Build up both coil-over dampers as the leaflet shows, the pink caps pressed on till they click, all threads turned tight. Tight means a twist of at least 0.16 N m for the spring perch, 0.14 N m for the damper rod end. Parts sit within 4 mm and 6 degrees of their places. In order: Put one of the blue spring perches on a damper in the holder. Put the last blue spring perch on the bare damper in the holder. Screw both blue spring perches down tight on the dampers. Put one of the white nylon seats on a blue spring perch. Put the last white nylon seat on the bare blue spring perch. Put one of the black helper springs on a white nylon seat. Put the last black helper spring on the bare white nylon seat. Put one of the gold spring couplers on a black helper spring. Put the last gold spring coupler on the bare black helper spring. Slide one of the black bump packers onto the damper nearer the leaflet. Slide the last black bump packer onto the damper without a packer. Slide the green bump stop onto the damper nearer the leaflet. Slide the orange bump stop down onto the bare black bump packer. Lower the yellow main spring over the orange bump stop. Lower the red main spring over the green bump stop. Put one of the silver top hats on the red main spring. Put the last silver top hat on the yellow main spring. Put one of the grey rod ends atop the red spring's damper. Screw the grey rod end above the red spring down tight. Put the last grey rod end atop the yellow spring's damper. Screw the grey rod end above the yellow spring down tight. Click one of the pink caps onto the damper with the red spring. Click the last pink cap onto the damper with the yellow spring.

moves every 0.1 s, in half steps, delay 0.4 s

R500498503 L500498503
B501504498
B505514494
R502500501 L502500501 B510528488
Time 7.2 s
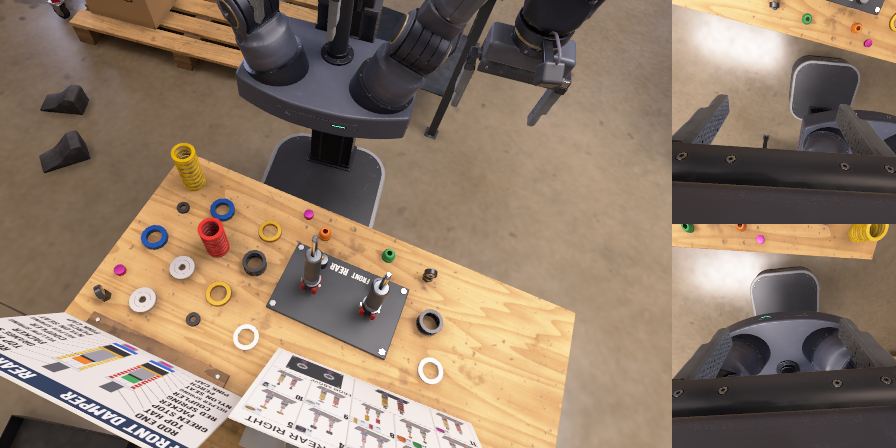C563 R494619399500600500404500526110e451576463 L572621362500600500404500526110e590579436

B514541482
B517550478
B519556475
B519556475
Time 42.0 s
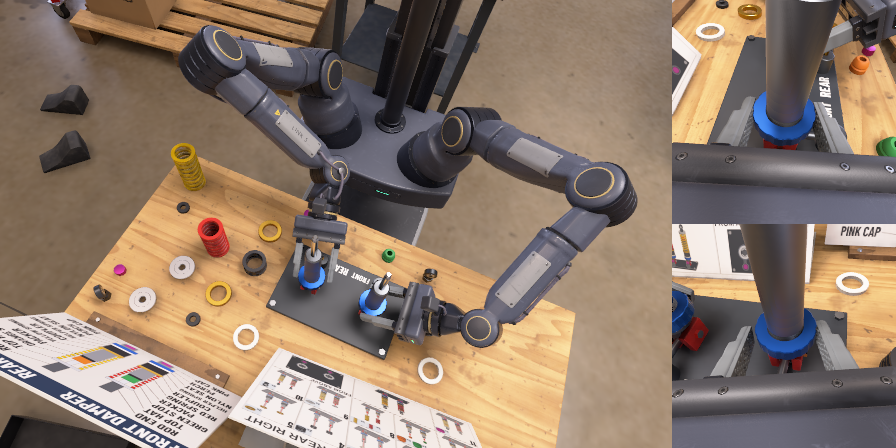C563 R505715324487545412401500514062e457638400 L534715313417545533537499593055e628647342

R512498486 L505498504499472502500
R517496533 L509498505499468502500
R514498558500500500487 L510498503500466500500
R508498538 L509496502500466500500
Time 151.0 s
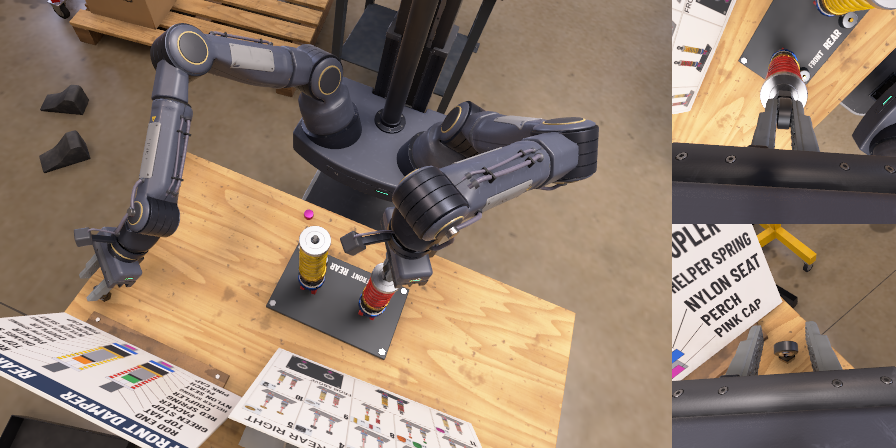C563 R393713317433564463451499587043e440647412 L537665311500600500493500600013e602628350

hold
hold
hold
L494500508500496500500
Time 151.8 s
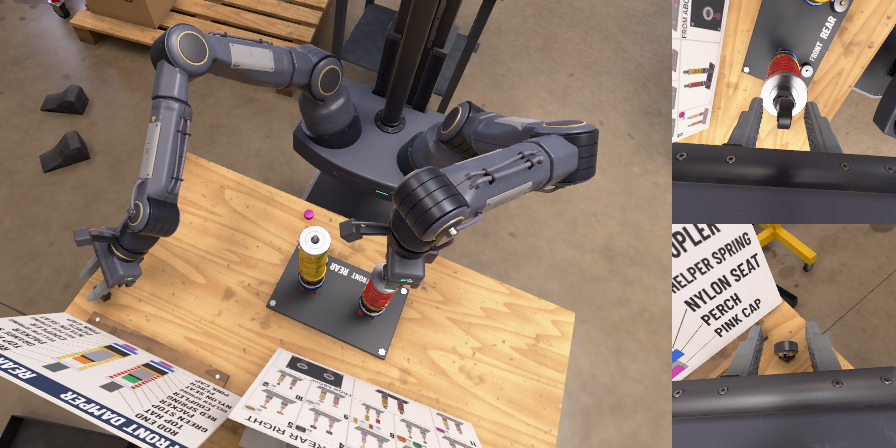C563 R393713317433564463451499587043e440647412 L537665311500600500510500600042e602628350

L500500541502484501500e512494507
L522498534500482500500
L547498521500482500500
L556498502500482500500
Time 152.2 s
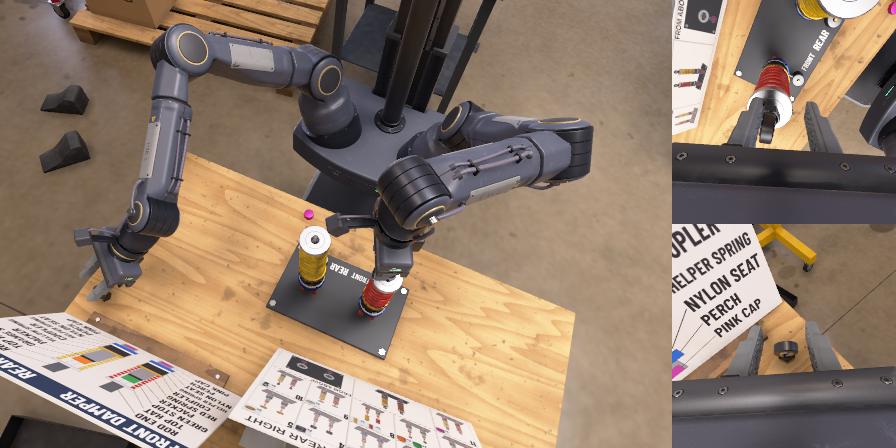C563 R393713317433564463451499587043e440647412 L532666316501600500499500600043e599627351

L542498483500482500500
L518498468500482500500
L504500461500482500500
L482500462500482500500
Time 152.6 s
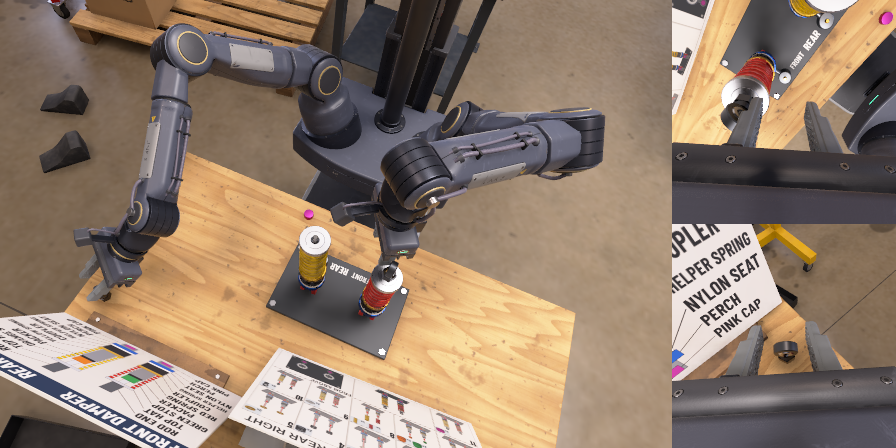C563 R393713317433564463451499587043e440647412 L535666323500600500487500599042e605624354

L452500470500484500500
L441500487500484500500
L451500512500484500500
L471498528497482500500
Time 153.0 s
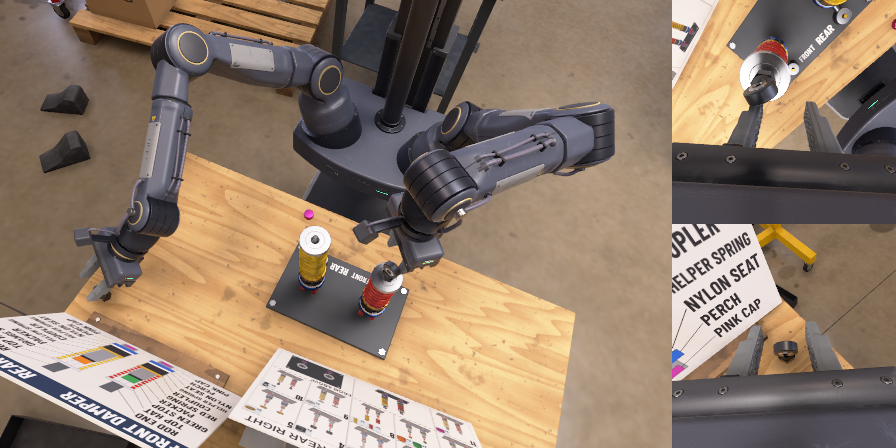C563 R393713317433564463451499587043e440647412 L541666317500600500474500597042e607624355

L484498538499484502500
L505498541499484502500e519490511
L536498538500482500500
L550498524500482500500
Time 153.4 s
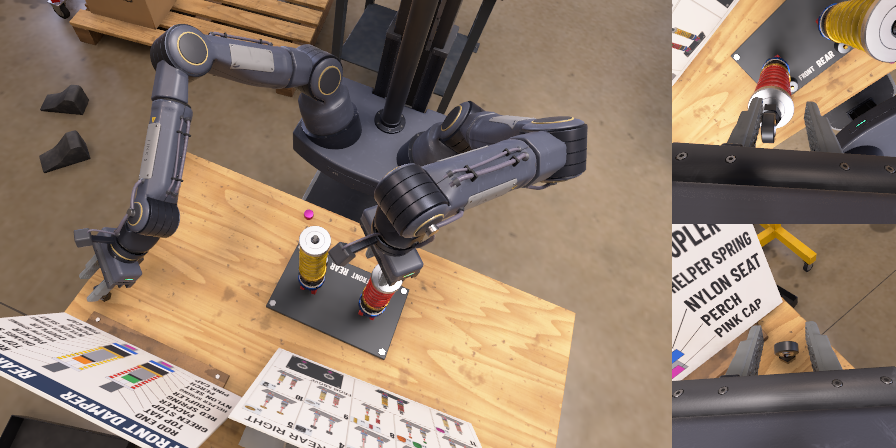C563 R393713317433564463451499587043e441647412 L531666314501600501462500592043e597627351

L544498500502482501500
L532500477502482501500
L519500464500482500500
L498500459501482498500
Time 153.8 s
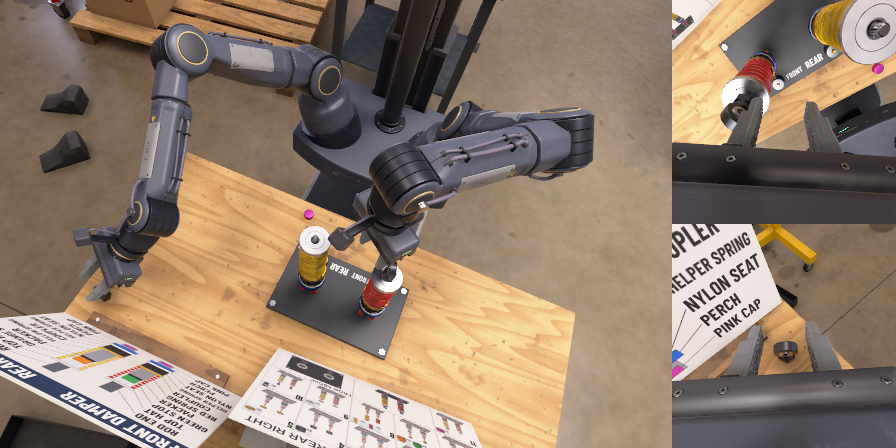C563 R393713317433564463451499587043e440647412 L533666322500600500449501586042e603623356

L469500453500482500500
L451500465498484499500
L452500492498484499500
L463498516500484500500
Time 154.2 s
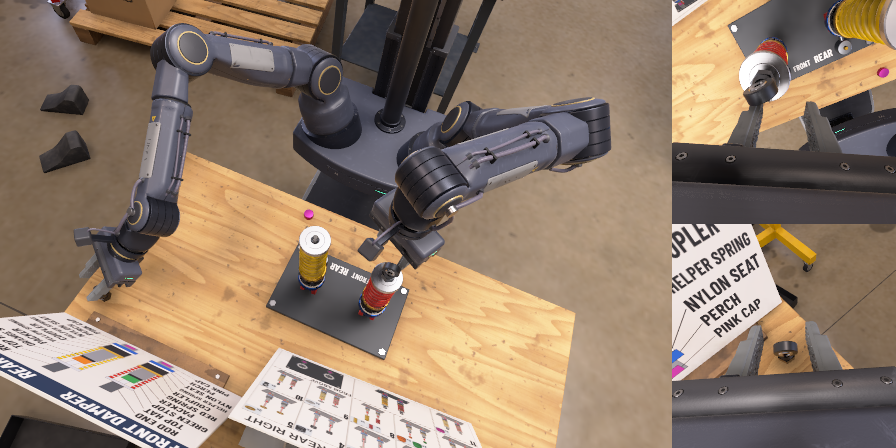C563 R393713317433564463451499587043e440647412 L538666318500600500439500580042e605623356

L473498529499484502500
L492498540499484502500
L522498549500482500500
L539498540502482501500e546482520
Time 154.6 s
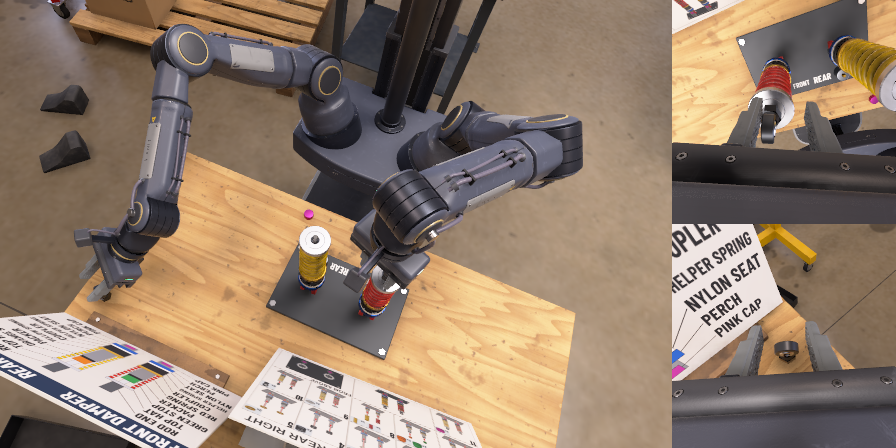C563 R393713317433564463451499587043e441647412 L530666311501600500429500571042e594627351

L541498516502482501500
L537500489500482500500
L532498474500484500500
L515498460500484500500
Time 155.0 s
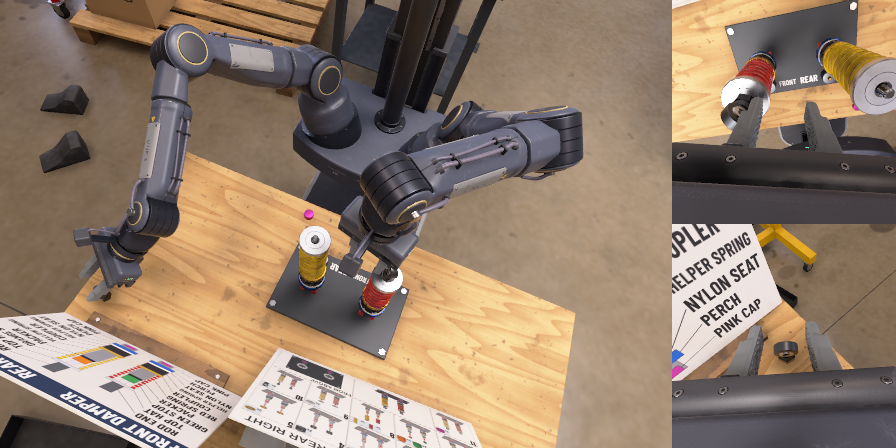C563 R393713317433564463451499587043e440647412 L528666318500600500421500561042e596624354

L489500444500482500500
L469500446498482499500
L461500472498484499500
L462500499500484500500
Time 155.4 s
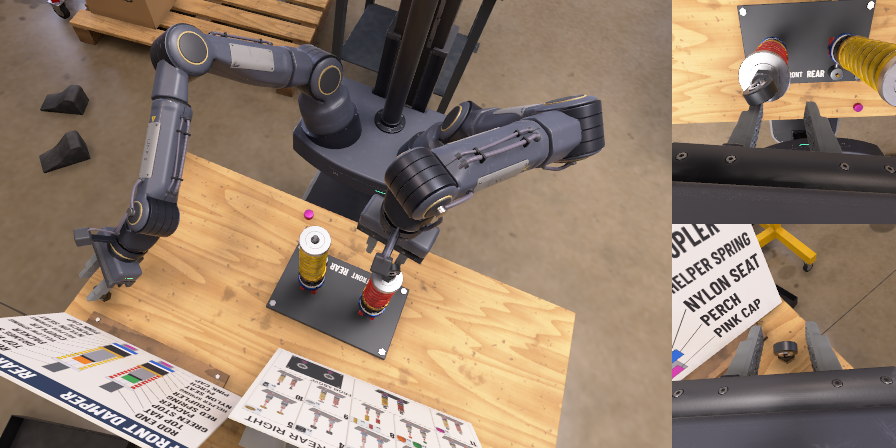C563 R393713317433564463451499587043e440647412 L536666317500600500413500549041e602623356

L466500516499484502500
L477498533499482502500
L499498554500482500500
L519498552500484500500e536482519
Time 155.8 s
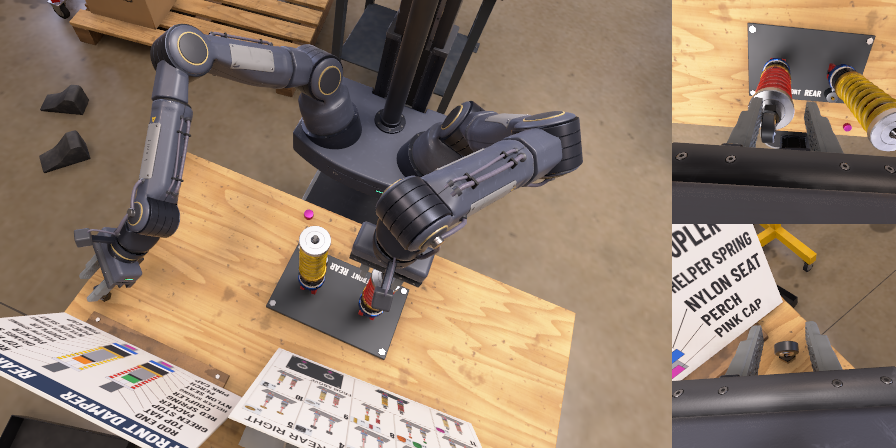C563 R393713317433564463451499587043e441647412 L531666308501600500408500539043e594626351

L533498530500484500500
L537498502500482500500
L538498485500482500500
L531498484500486500500
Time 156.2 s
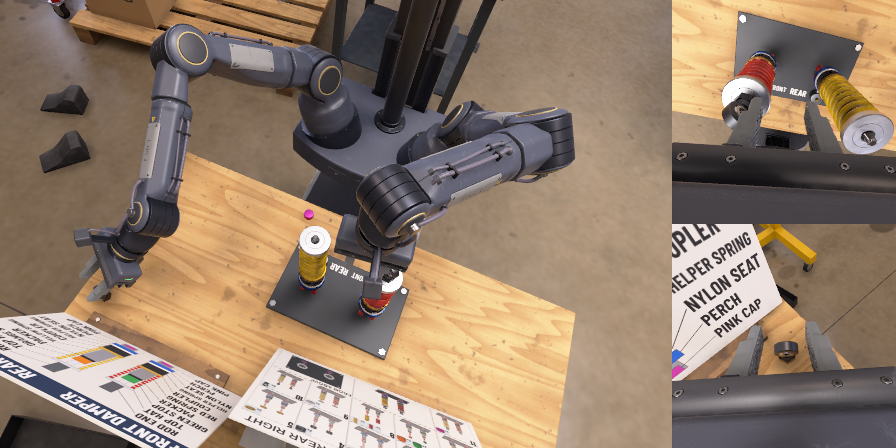C563 R393713317433564463451499587043e440647412 L527666316500600500403500525042e595624355

L518500491
hold
hold
L502498501
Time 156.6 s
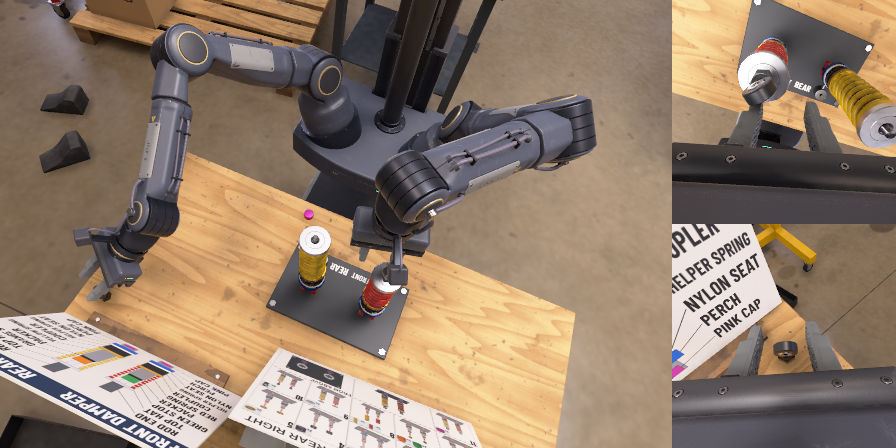C563 R393713317433564463451499587043e440647412 L534666316500600500401500513042e600622357

L500498484500496500500
L497498453500490500500
L502500454500488500500
L514502493
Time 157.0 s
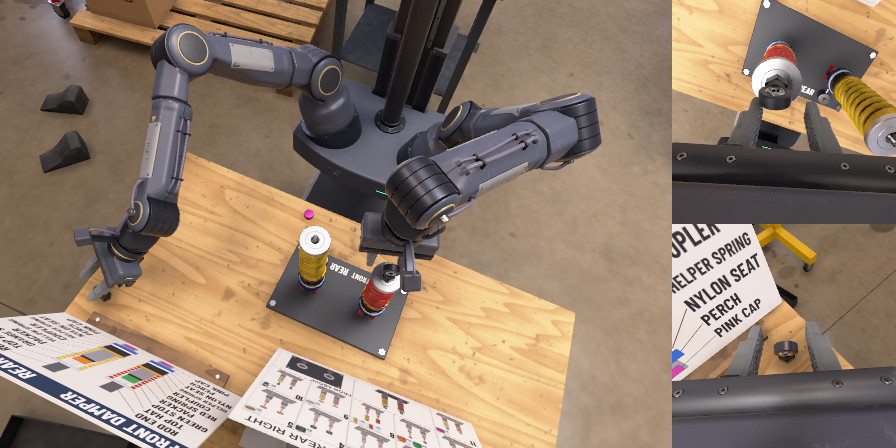C563 R393713317433564463451499587043e440647412 L535666316500600500401500511042e600622357

L519500521499500502465
L513498516499500502500
L503500505
hold
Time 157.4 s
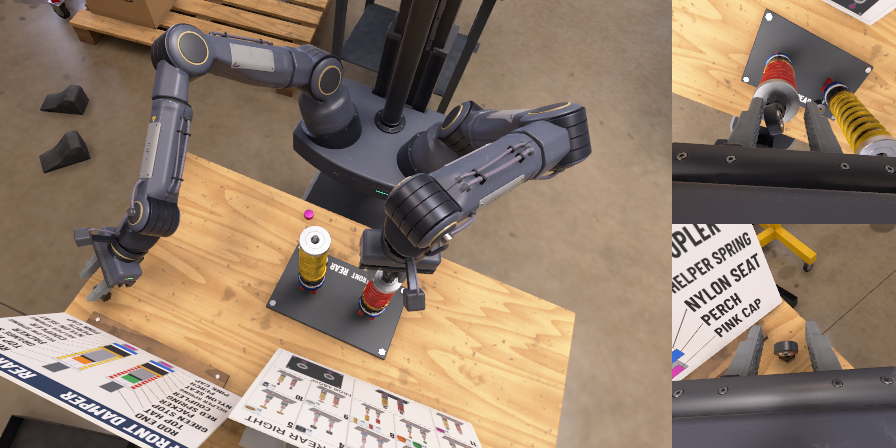C563 R393713317433564463451499587043e441647412 L535667309500600501400500505042e597624354

hold
L502500501
L502502501500524500500
L502502501500564500500
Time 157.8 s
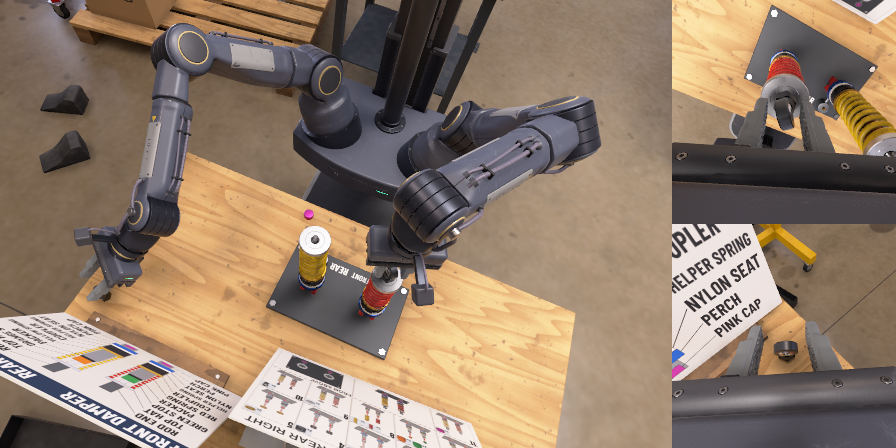C563 R393713317433564463451499587043e440647412 L537667311500600500400500504019e600623356

L502502501500590500500e505516481
L502502501500596500500
L502502501500586500500
L502502501500572500500
